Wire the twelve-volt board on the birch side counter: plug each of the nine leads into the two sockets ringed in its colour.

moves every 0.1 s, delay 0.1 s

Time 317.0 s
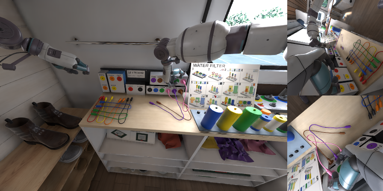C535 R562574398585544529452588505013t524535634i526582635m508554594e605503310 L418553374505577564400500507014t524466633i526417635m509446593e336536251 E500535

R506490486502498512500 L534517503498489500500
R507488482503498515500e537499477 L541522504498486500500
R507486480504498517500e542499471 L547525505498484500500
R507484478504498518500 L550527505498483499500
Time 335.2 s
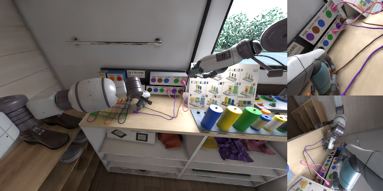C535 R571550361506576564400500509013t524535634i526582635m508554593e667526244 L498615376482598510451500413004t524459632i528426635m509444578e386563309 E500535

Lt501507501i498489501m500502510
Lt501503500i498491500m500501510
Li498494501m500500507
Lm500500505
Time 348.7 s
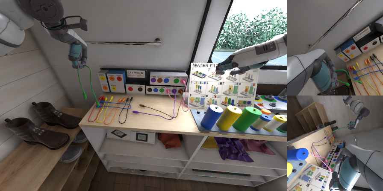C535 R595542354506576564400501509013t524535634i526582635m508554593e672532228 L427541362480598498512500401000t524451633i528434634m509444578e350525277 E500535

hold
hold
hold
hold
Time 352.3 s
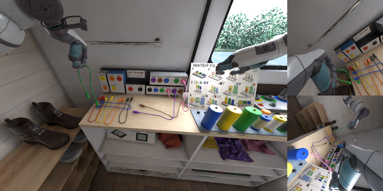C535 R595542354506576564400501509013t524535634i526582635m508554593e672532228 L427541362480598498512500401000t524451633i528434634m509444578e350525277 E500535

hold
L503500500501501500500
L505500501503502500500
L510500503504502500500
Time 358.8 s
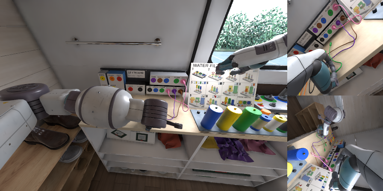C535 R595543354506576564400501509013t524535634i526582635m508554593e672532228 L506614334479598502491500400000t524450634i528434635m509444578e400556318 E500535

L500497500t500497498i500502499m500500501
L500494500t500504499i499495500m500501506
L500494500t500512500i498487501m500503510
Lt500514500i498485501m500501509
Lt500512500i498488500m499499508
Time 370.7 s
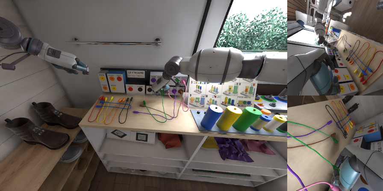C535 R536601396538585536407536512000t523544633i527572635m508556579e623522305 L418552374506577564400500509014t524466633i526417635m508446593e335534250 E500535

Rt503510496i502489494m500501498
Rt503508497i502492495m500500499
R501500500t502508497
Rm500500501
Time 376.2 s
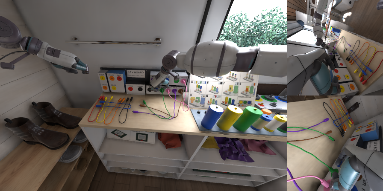C535 R534593402539583539408538512016t524534634i526583635m508556599e618518307 L418551373506577564400500509014t524466633i526417635m508446593e335534251 E500535

R496491497
R498496499m500499497
Rm500499499
hold
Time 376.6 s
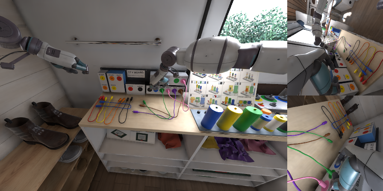C535 R533590401539584539408538512015t524534634i526583635m508554593e618517307 L418551373506577564400500509014t524466633i526417635m508446593e335534250 E500535

hold
R495503497500498502500
R488506494501496504500
R479511490502494508500e507510498
R472514487502492511500e507514498
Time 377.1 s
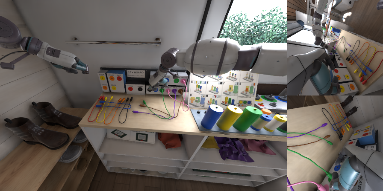C535 R529592399535585541406534509015t524534634i526583635m508554593e619519307 L418551373506577564400500509014t524466633i526417635m508446593e335534250 E500535

R466516484502490513500e507520499
R463519483502489514500e508528499
R464518484502489515500e507529499
R467517485501490514500e504527500
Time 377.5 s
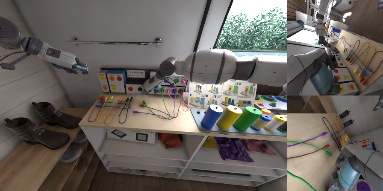C535 R513600393510588547401514495015t524534634i526583635m508554593e622529306 L418552374506577564400500509014t524466633i526417635m508446593e335534250 E500535

R473513488501492511500
R479511491501493508500
R486507494501495506500
R492505496500497504500
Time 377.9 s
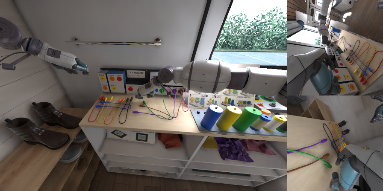C535 R503604389496587548401504486015t524534634i526583635m508554593e622536307 L418552374506577564400500509014t524466633i526417635m508446593e335534251 E500535

R496502498
hold
R500500500500500501500
hold
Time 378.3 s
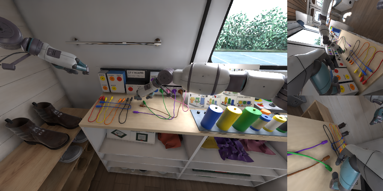C535 R502605389493587548401501484015t524534634i526583635m508554593e622539307 L418552374506577564400500509014t524466633i526417635m508446593e335534251 E500535

hold
hold
R499507500
R498514499498500500500
R498517498494500500500
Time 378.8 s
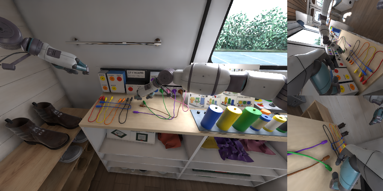C535 R502606389492587548401500484015t524534634i526583635m508554593e622540307 L418552374506577564400500509014t524466633i526417635m508446593e335534251 E500535

R499514498490500499500e490506507
R500511497486500498500e485504510
R500508497484499497500e484503510
R500507496485500497500
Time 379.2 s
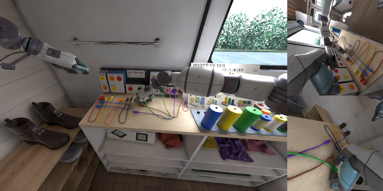C535 R501612387494594534401499484015t524534634i526583635m508554593e617543310 L418552374506577564400500509014t524466633i526417635m508446593e335534250 E500535

R501507496487500498500
R501507496491500498500
R501507498494500499500
hold
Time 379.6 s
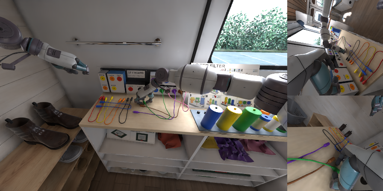C535 R501613385496598519401499484014t524534633i526582634m508554593e614544312 L418552374506577564400500509014t524466633i526417635m508446593e335534251 E500535

R501506499499500499500t501501500i500500502
Rt500504500i500497501
hold
Rt500504500i500496501
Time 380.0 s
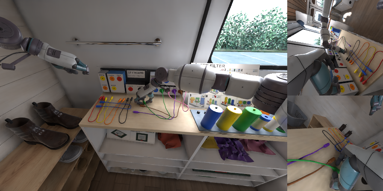C535 R501613385496598517401499484011t524536633i526581634m508554593e613544313 L418552374506577564400500509014t524466633i526417635m508446593e335534251 E500535

Ri500497501
Ri500497501
R501506500t500502500i500497501
Rt500502500i500497501
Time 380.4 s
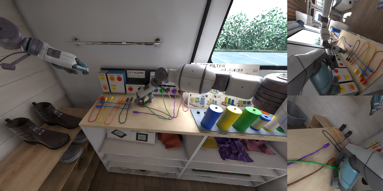C535 R501613385496598517401499484007t524539633i526578634m508554593e613544313 L418552374506577564400500509014t524466633i526417635m508446593e335534251 E500535

Rt500503500i500497501
Rt500503500i500497501
Rt500503500
Rt501500500i500501501m500500499
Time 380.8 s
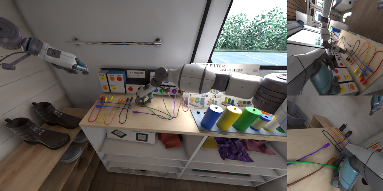C535 R501613385496598517401499484003t524541633i527575634m508554593e613544313 L418552374506577564400500509014t524466633i526417635m508446593e335534251 E500535

Rt501501499i500499500m500500497
Rt501503498i500497499m500499496
Rm500500496
Rt500504499i500496500m500500496
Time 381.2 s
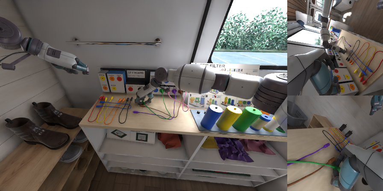C535 R501613385496598517401499484002t524542632i527575633m508554590e613544313 L418552374506577564400500509014t524466633i526417635m508446593e335534251 E500535

Rm500500496
Rm500500496
Rm500500496
R502505500m500500496
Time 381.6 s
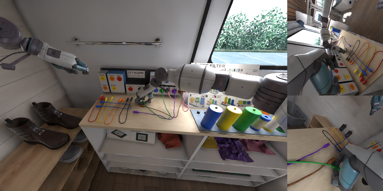C535 R501613385496598517401499484001t524543632i527574634m508554585e613544313 L418552374506577564400500509014t524466633i526417635m508446593e335534251 E500535

R502503500i501496500m500500496
R502501500500501499500
R502500500500507500500m500501498
R501501500501514500500t500504499i500495499m500501498e509488495
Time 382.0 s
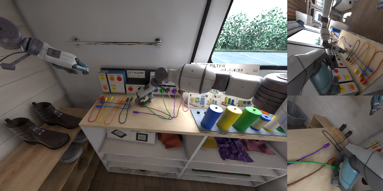C535 R501613385497599517401499485001t524543633i527574634m508554581e613544312 L418552374506577564400500509014t524466633i526417635m508446593e335534251 E500535

R501504500501518500500
R501506500502517500500
R501506501508511499500e506483496
R501506500514505498500e507481495
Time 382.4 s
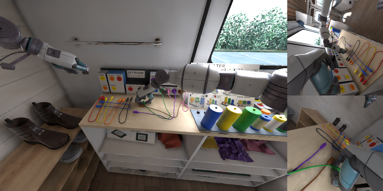C535 R502613385500598518400499506001t524542633i527573634m508555579e616539311 L418552374506577564400500509014t524466633i526417635m508446593e335534251 E500535

R501505500518501498500
R501505500519500498500
R501505500519499498500
R501506500518499498500
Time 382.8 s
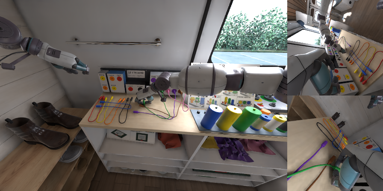C535 R502613385503592539401499511001t523542633i527572633m508555579e619532309 L418552374506577564400500509014t524466633i526417635m508446593e335534251 E500535

R500506500518499498500
R500506500519500497500t501505498m500501500e509524495
R500506500519500497500
R500505501518500498500
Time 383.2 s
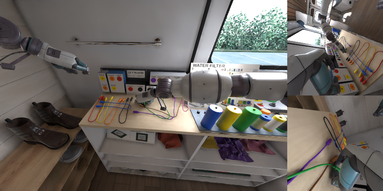C535 R502612386506578563400500510002t523542633i527572633m508556579e624539306 L418552374506577564400500509014t524466633i526417635m508446593e335534251 E500535

R501505501512500499500
hold
hold
hold
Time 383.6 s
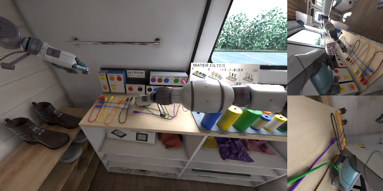C535 R502611386507568573400499510002t523542633i527572633m508556579e626545304 L417551374506577564400500509014t524466633i526417635m508446593e335534251 E500535

hold
Re497492502
Re495481504
Re493476505
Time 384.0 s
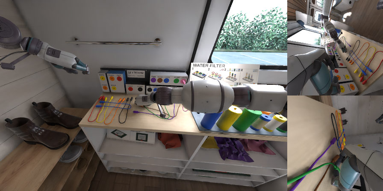C535 R502612386507568573400499510002t523542633i527572633m508556579e626544304 L418552374506577564400500509014t524466633i526417635m508446593e335534251 E500535

Re493476505
R501504502t502506498e491475505
Re490474505
Re491480504
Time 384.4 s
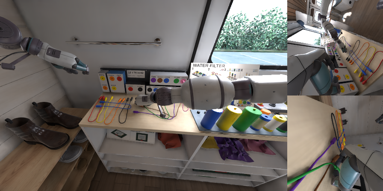C535 R502612386507568573400499510002t524542633i527572634m508556579e622531306 L418552374506577564400500509014t524466633i526417635m508446593e335534251 E500535

hold
hold
hold
hold
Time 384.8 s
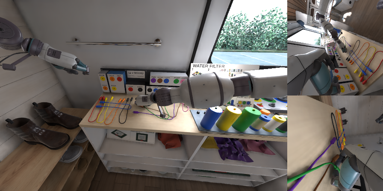C535 R502612386507568573400499510002t524542633i527572634m508556579e621529307 L418552374506577564400500509014t524466633i526417635m508446593e335534251 E500535

R501499501
R501492501t502510496i501493498m500499501
R500486501t503516492i503487493m500499502
R500482500t502514494i502489495m500500501
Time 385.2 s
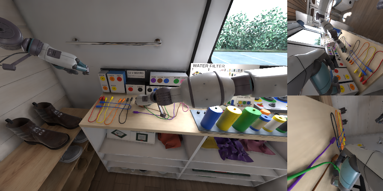C535 R502610386507568573400500510001t524543633i527572634m508555579e621526306 L418553374506577564400500509014t524466633i526417635m508446593e335534250 E500535

R500481500t502509496i501493497m500501499
R500482500t501507497i500494497
R500482501t502507497
R500482501
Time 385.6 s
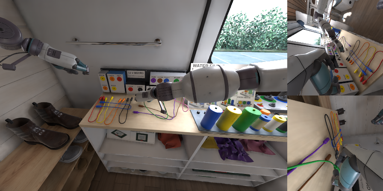C535 R502604386507568573400500510001t524543633i527573635m508556579e622522305 L418552374506577564400500509014t524466633i526417635m508446593e335534251 E500535

R500481500e497480497
R501480500
R505475501498501498500
R513472503496501497500e497461489
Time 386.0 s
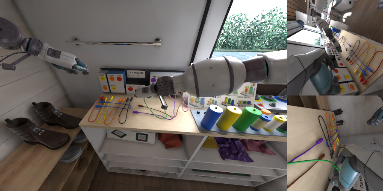C535 R503595386507568573400500510001t525543633i527573634m508556579e621511303 L418552374506577564400500509014t524466633i526417635m508446593e335534250 E500535

R526476505493501495500t501508497i501493497e503466485
R539484507490502494500t502510496i502491496e511479483
R545489509489502493500t502512495i502489495e517493484
R546491509489502492500t502514493i502488493e521509487
